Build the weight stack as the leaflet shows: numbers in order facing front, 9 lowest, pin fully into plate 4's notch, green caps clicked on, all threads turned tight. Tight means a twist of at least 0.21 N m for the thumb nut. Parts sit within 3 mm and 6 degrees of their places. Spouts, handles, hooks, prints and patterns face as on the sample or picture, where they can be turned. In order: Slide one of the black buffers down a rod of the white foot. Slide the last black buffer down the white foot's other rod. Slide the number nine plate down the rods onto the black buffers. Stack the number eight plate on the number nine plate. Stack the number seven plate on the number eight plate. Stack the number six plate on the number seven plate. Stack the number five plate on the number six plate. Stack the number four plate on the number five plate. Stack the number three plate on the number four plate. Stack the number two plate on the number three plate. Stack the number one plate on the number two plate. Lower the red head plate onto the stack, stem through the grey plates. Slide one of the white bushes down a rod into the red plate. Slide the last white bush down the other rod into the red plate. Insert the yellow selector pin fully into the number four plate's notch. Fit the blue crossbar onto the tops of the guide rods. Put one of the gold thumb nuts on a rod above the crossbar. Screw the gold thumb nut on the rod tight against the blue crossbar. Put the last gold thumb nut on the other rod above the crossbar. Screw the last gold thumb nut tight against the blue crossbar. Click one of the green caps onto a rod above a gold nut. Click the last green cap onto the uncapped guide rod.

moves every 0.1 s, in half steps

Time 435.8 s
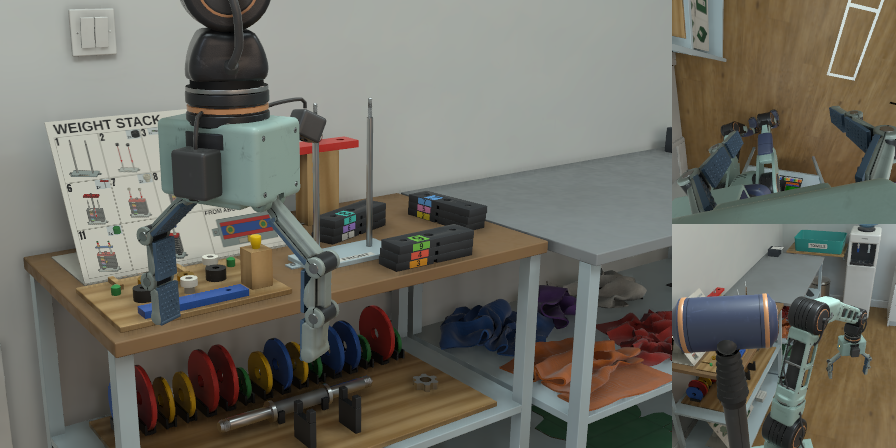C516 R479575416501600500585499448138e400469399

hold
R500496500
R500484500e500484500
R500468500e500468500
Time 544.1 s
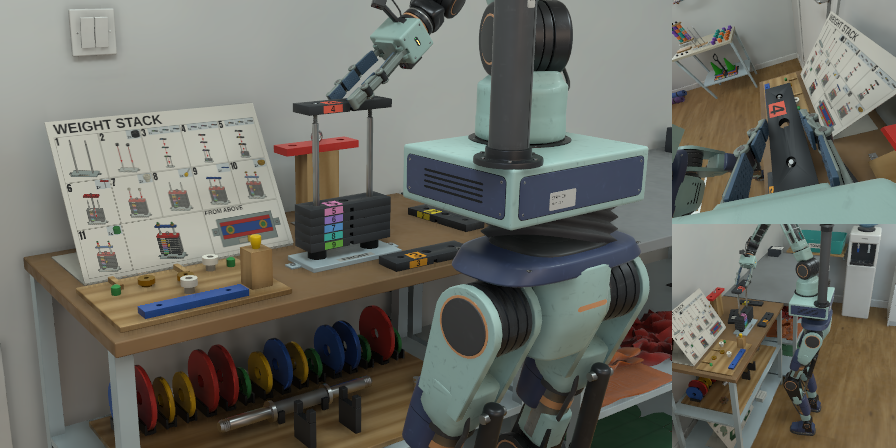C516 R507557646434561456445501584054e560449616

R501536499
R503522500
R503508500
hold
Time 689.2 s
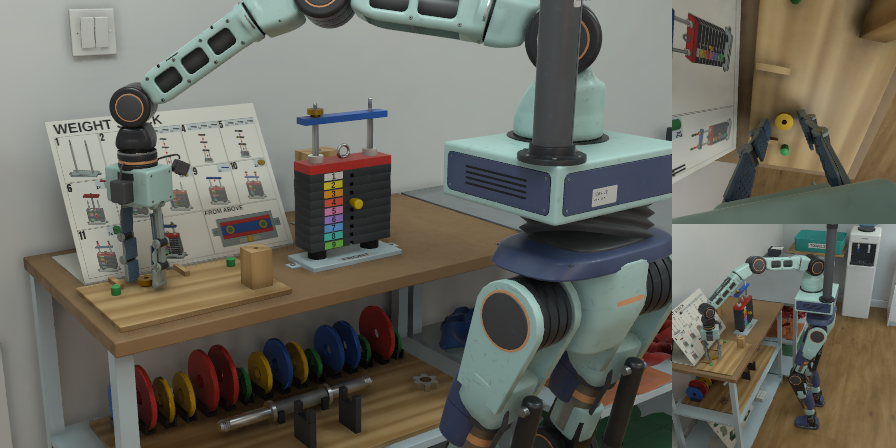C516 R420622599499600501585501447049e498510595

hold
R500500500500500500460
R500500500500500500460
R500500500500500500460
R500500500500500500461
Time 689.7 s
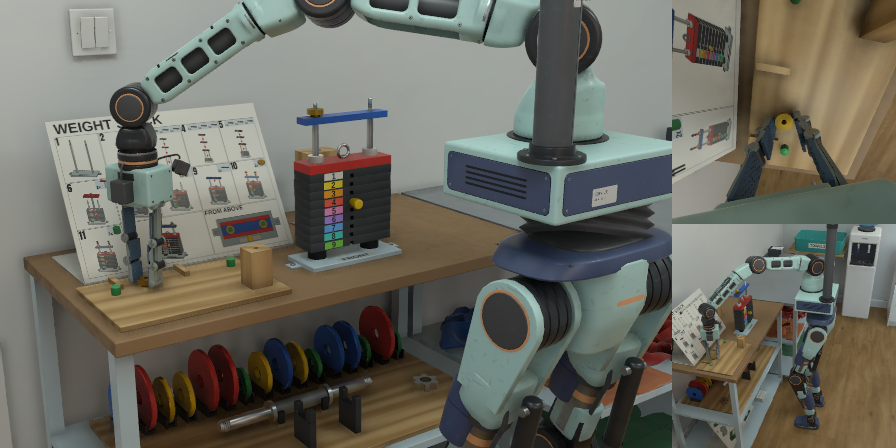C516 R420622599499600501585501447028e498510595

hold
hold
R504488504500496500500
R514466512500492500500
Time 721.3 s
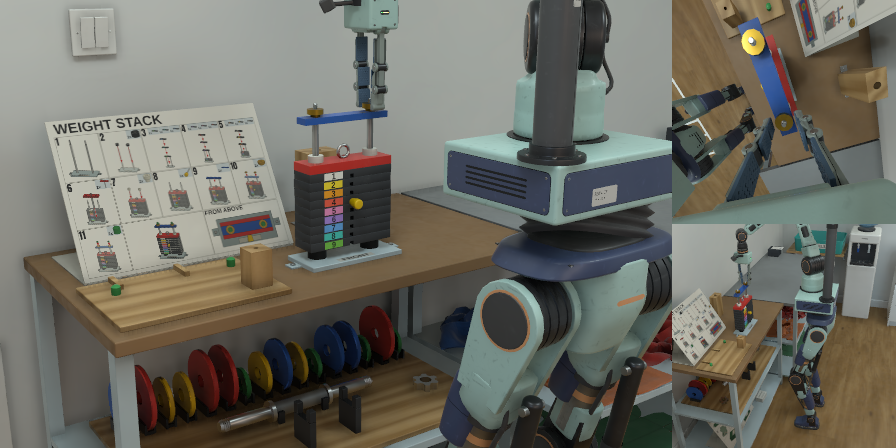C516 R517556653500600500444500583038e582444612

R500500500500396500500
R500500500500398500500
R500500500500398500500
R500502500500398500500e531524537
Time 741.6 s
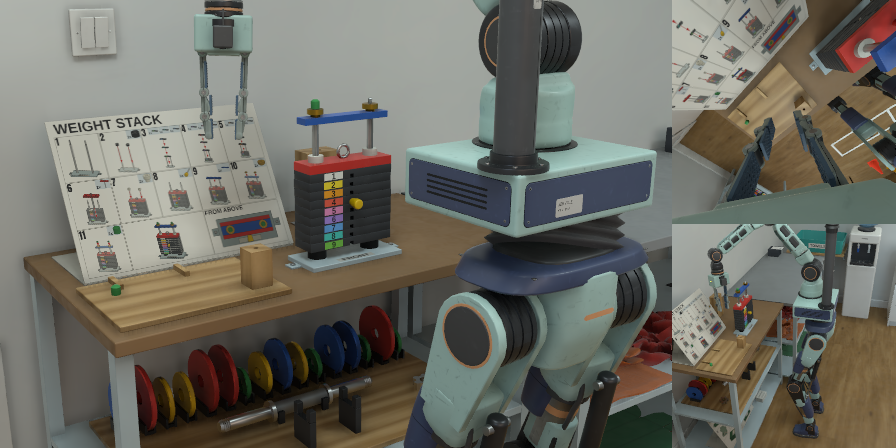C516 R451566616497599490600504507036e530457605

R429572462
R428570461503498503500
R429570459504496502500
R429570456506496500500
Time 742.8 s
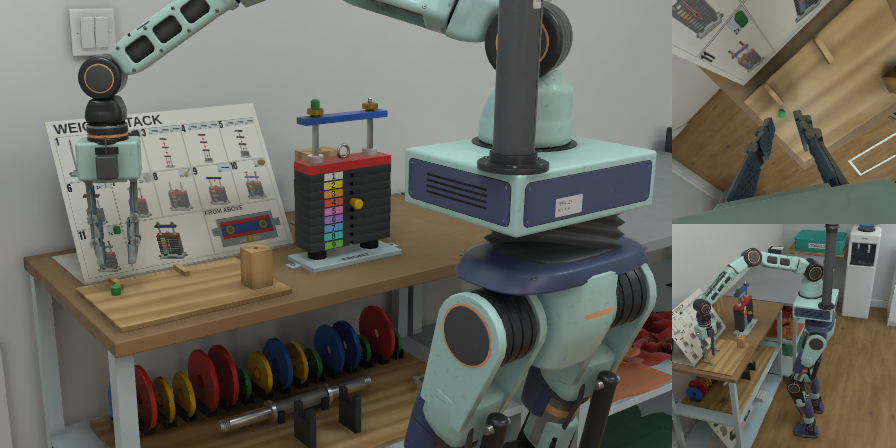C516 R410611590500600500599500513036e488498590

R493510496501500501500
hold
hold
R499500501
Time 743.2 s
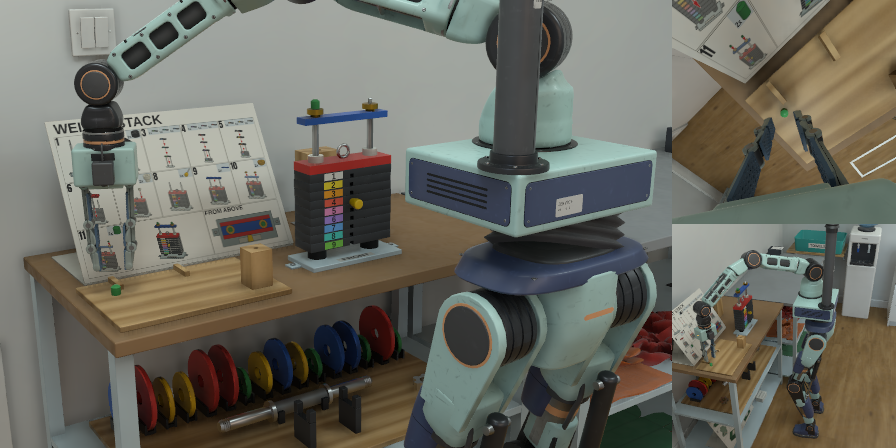C516 R409612589499600501599501513036e487500589

hold
R500500500
hold
hold
R501524499e497516506
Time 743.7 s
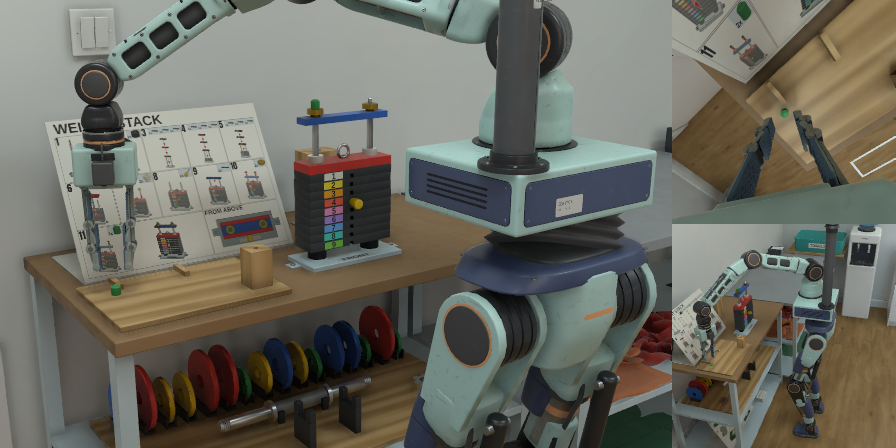C516 R409612589499600501599501513036e487500589

R501546499e494530505
R503552500e493532501
R500538500501498501500e496522501
R500522500e499512501
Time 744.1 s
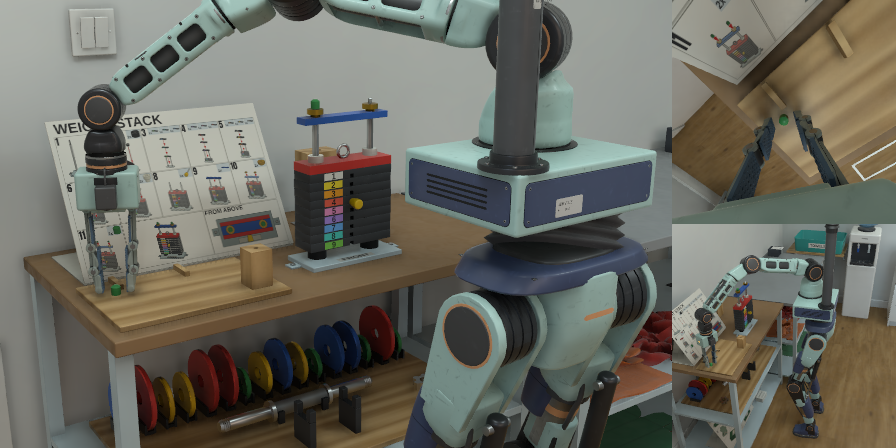C516 R410622589499600501599501514036e486506590

Re497504497
hold
hold
R501500501500500500464
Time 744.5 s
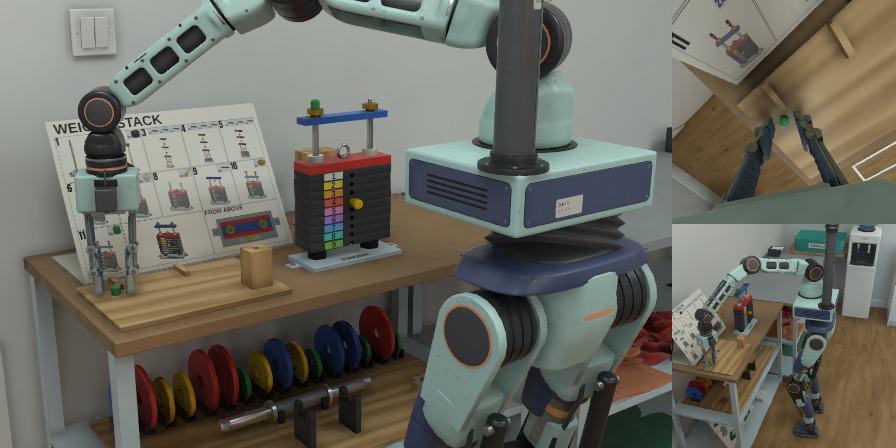C516 R409622589499600501599501514036e485506590

hold
R500500500
hold
hold
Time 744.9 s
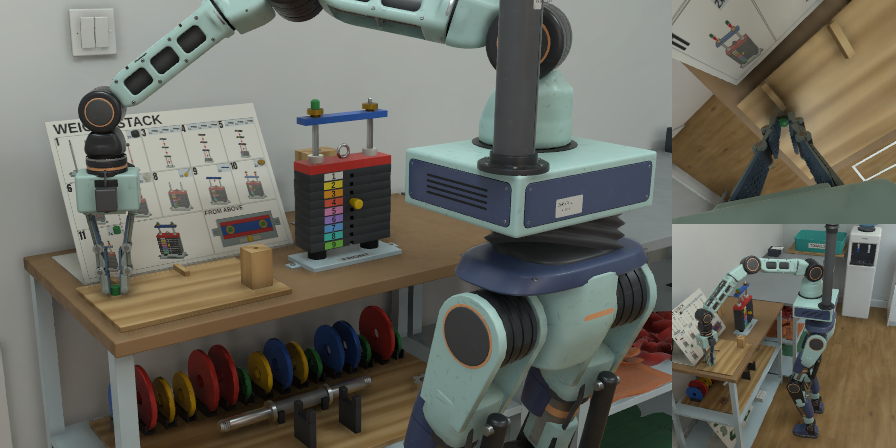C516 R410623589499600501599501514015e485506590

hold
R501496501
R510478507
R519456518
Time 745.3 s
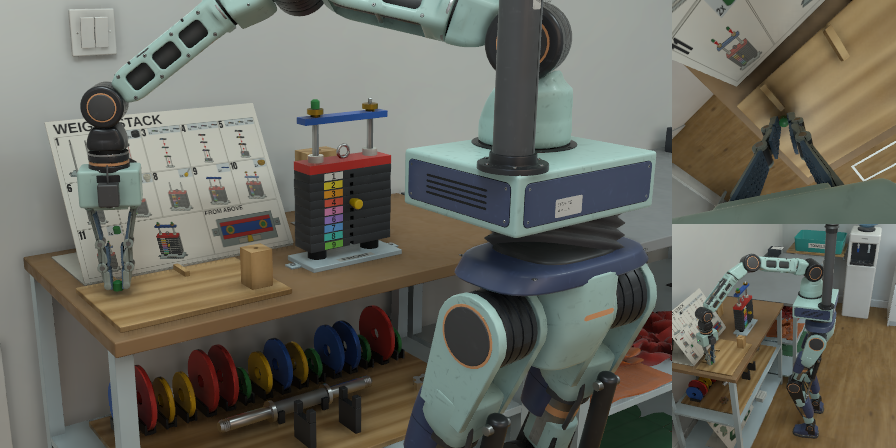C516 R411619590499600501599501514015e486504590

R537440534500498500500
R553434549500496497500
R562434555
R563436556500496497500
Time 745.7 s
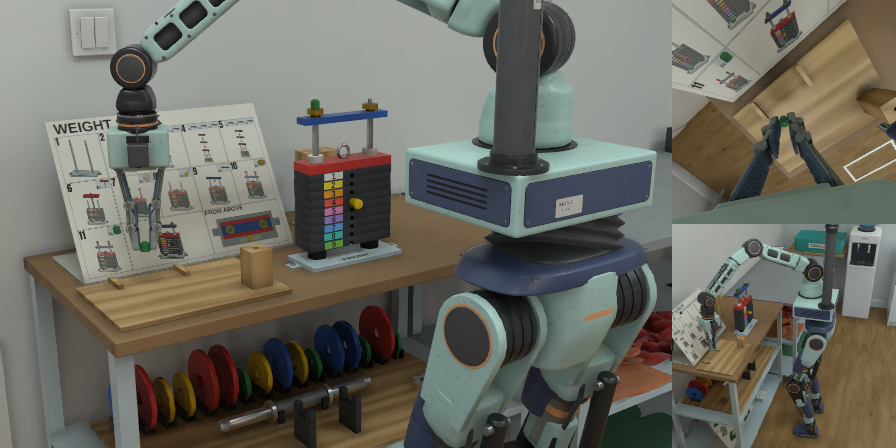C516 R422605601499600502599501516015e495488597

R566440559500496497500e558438539
R564442560500496497500
R564444560500494497500
R566444559
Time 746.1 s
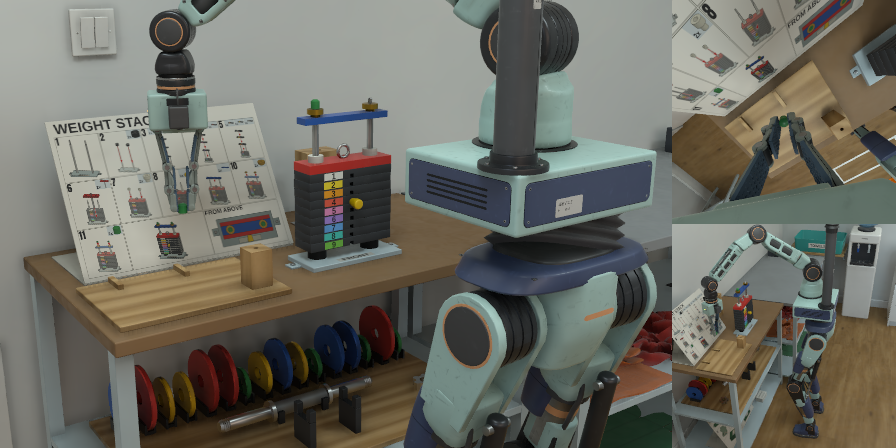C516 R437592614500600502598500520015e508475604

R567444558499496499500
R566446559499494499500
R567446560
R569446559500496497500e566462515
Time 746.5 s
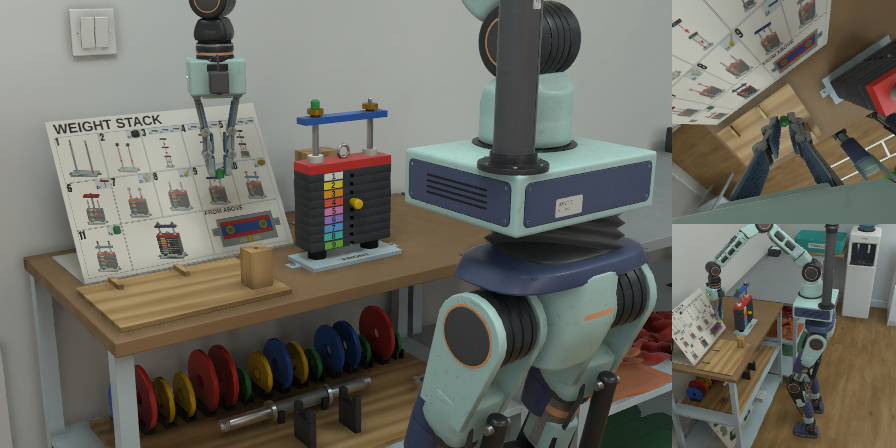C516 R452580627500600502597500523015e522464607

R572446556500494497500
R572448556
R573448555500496500500
R575448551
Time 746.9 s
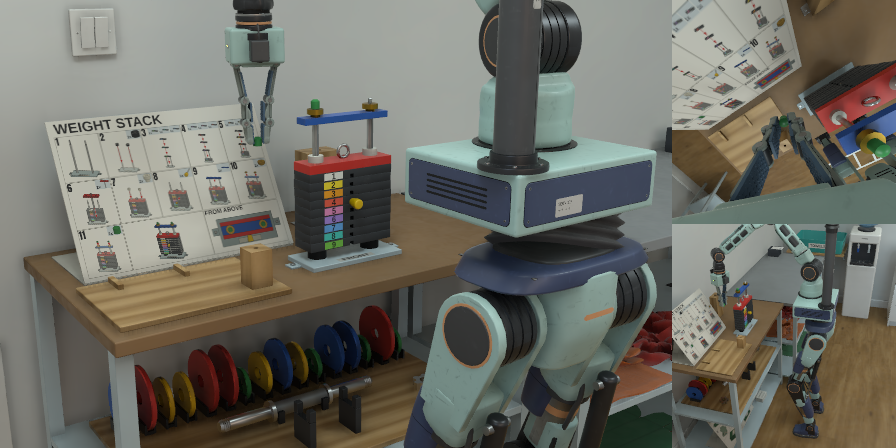C516 R468568639499600502596500527015e537456608

R575448548499496499500
R578450548499496499500
R583452543
R584454537500498500500
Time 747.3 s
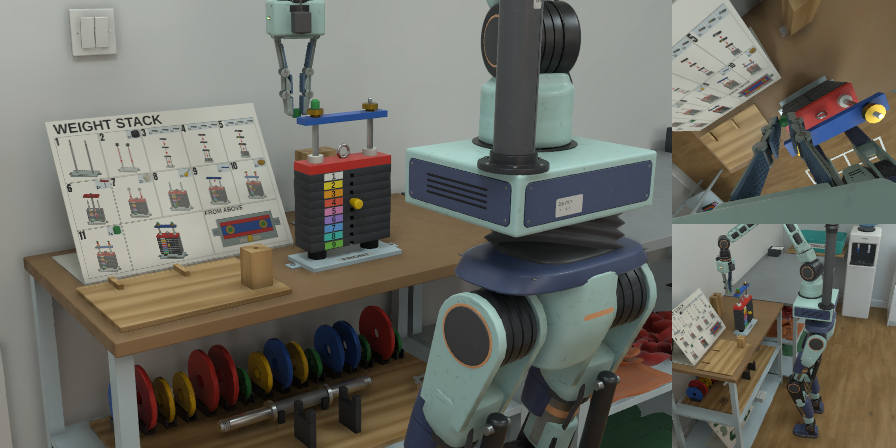C516 R486557649499600501596500529015e550449604

R588454533
R591458530499498499500e551478472
R595464526
R593470520
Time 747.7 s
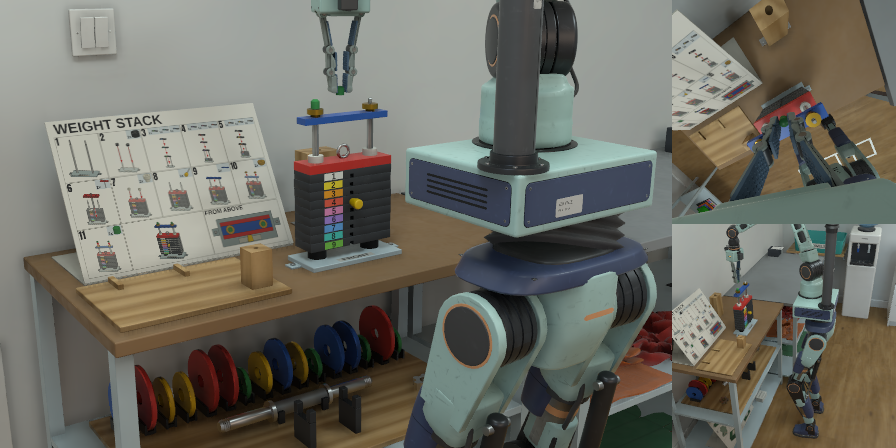C516 R506549655499600501595501530015e561443597

R575478513
R551488507500498500500
R527494505
R513498502
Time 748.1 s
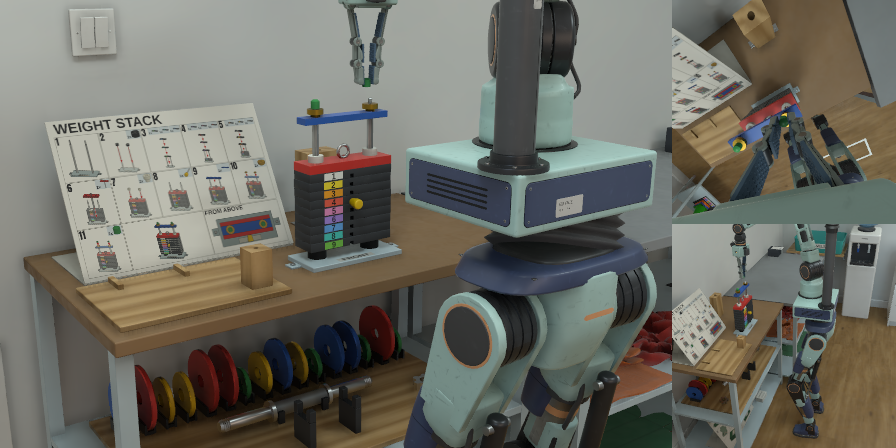C516 R516546656499600501595501531015e565441591

hold
hold
hold
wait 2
R503512489
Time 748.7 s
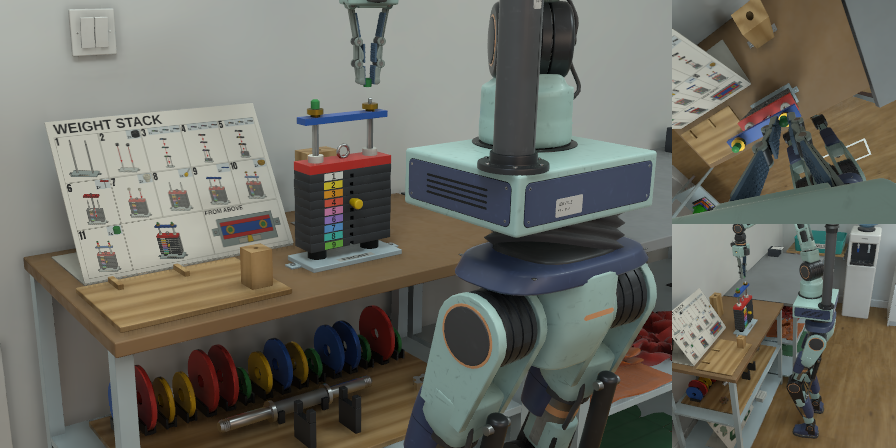C516 R516546656499600501595501531015e565441591

R506526478499502499500
R506530483
R503526494500500500500
R501514499
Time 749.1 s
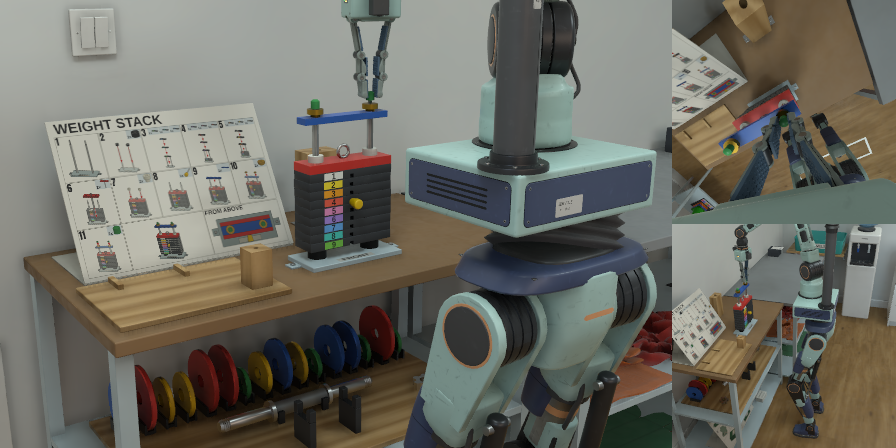C516 R517552653500600500595500530015e565441591

R500504500
hold
hold
R500506500
R500512500
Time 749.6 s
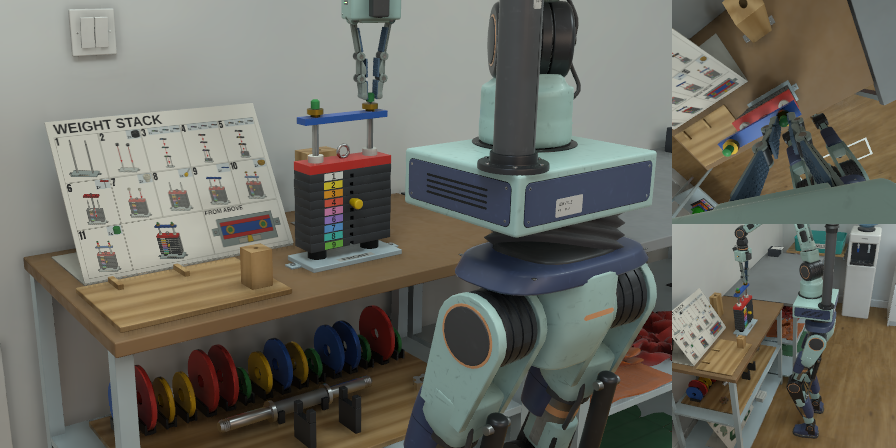C516 R517553653499600500595500530015e565441591

R500514500
R500518500
R500524500
R500528500
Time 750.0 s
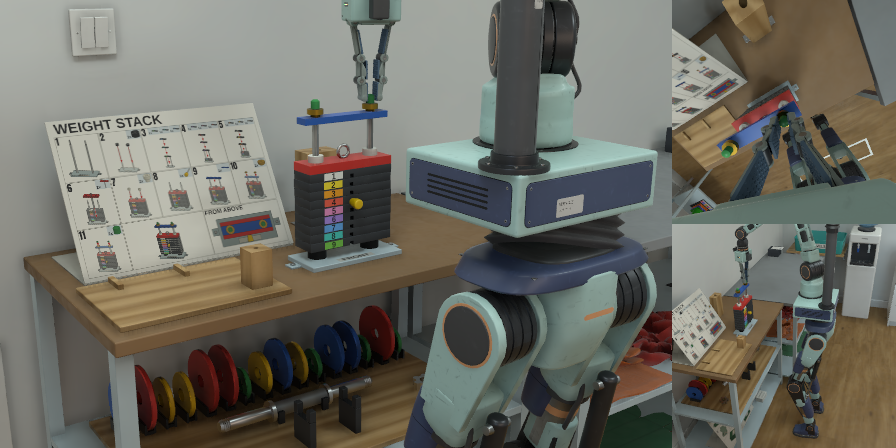C516 R517553653499600501595500530015e565441592

R500526500
hold
hold
R500514500
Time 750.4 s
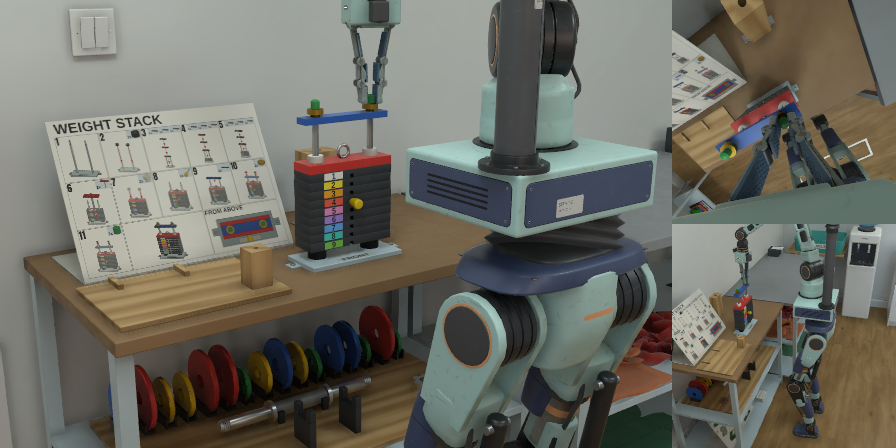C516 R517555653500600501595500530015e564441593

R500508500
R500504500
R500500500
hold
R500498500
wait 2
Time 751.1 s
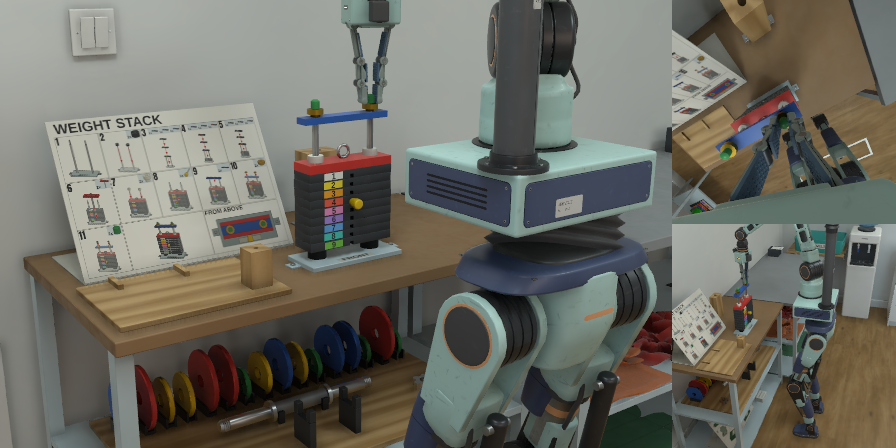C516 R517555653500600501595500530015e565441592

hold
R500496500
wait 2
R500496500500500500540
R500496500500500500540
R501498499500500500540
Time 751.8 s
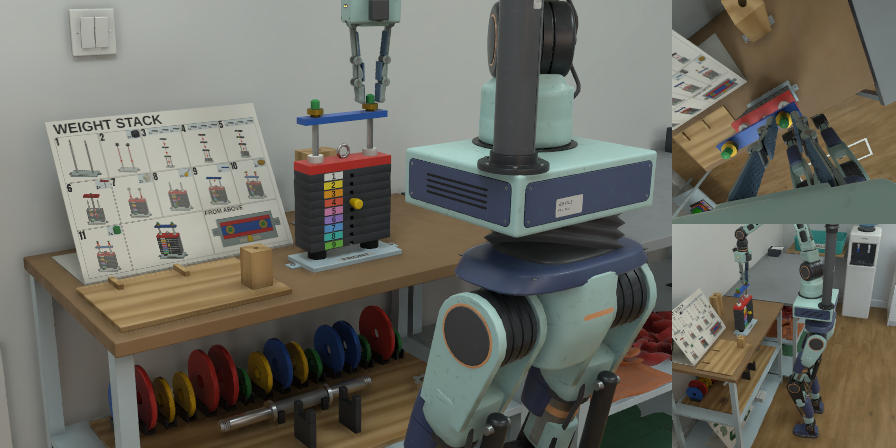C516 R517554653500600501595500530032e565441592

R501500499500500500540
R500500500500500500531
hold
R500502500
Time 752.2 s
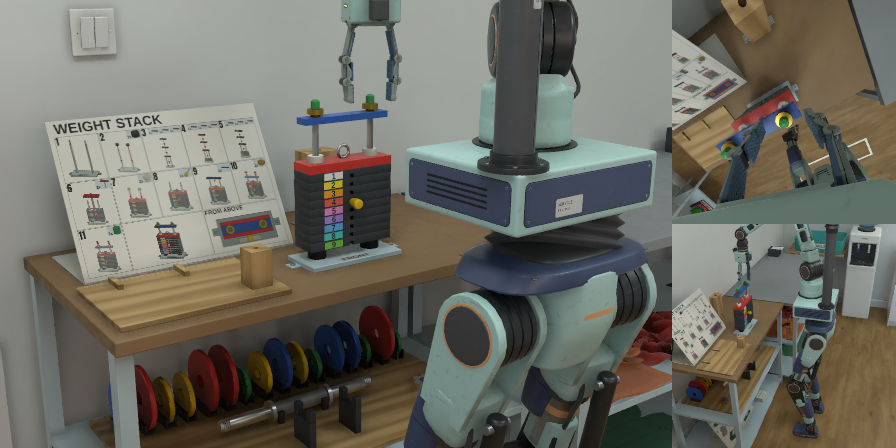C516 R517554653500600501595500530070e565441592

hold
R500488500
R500466500
R506446489
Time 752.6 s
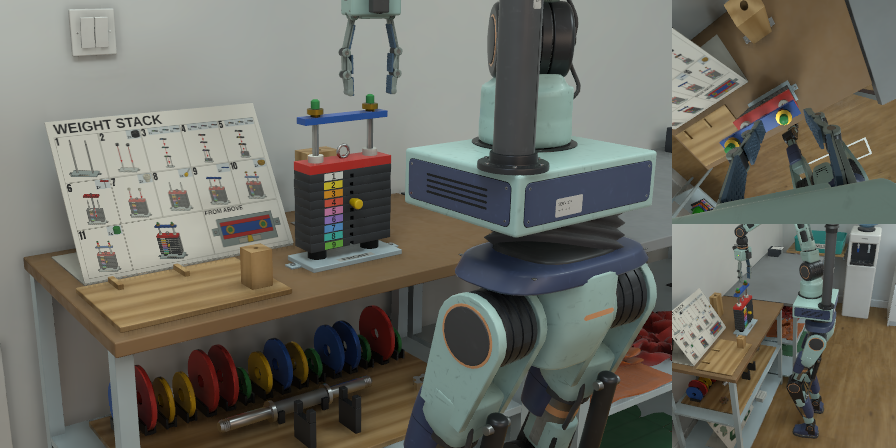C516 R518549653500600501595500530070e565440590

R518436472
R529432454
R536434445
R533446447
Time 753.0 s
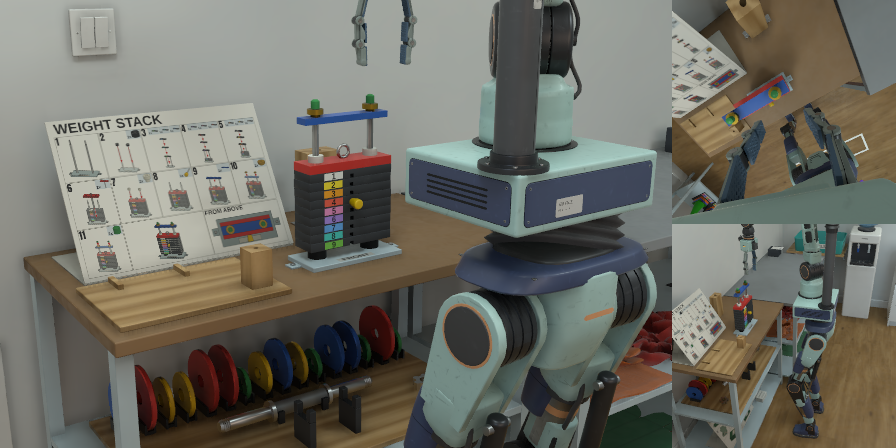C516 R524534643499600502595500530070e565436572

R527460459
R518476475
R507490490
hold
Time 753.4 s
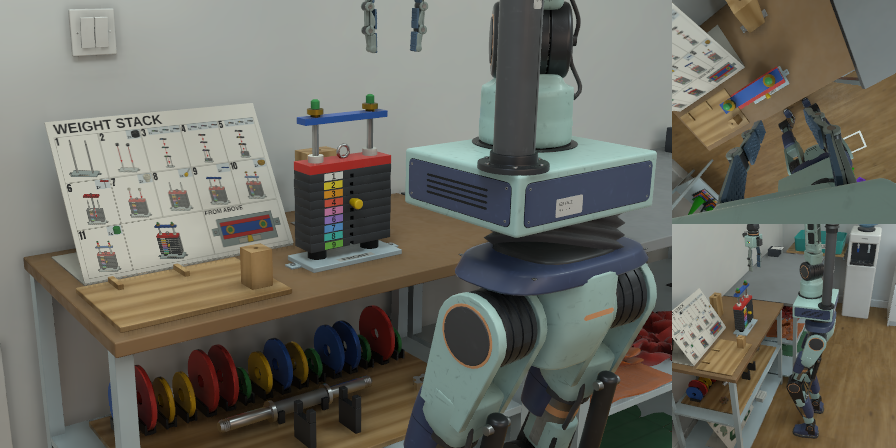C516 R527530638499600501595500530070e564435561

hold
hold
hold
hold
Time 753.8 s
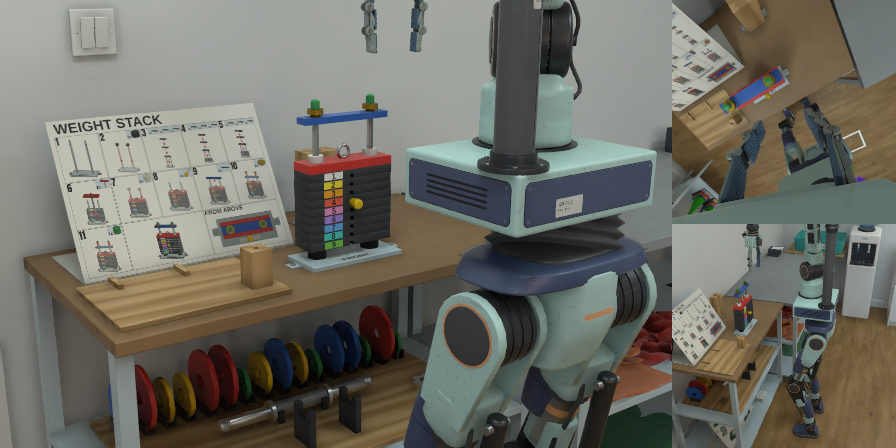C516 R527530639500600501595500530070e564435562

hold
hold
hold
hold
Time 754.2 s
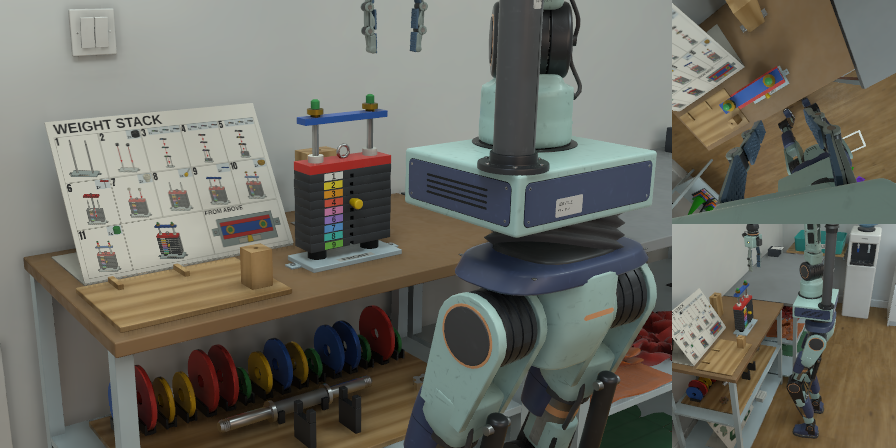C516 R527530639500600501595500530070e564435562

done
